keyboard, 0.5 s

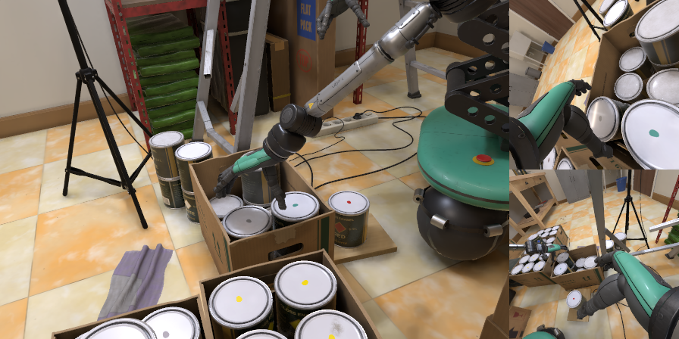R 227 248 1137, 4 65 -76, -100 8 2, 96, tips 15 -12 123, 21 106 124, 4 106 125, -13 107 122, -28 104 102. L -43 507 712, -10 98 -18, 89 1 -46, 96, tips 15 23 117, 21 -116 118, 4 -117 119, -12 -117 116, -28 -114 95. Camera 791, -4 52 86, 100 8 0

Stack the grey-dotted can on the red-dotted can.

L> a3 f29 e4 thumb 0 2 -1 index 0 -1 -1 middle 0 -1 -1 ring 0 -1 -1 little 0 -1 -1
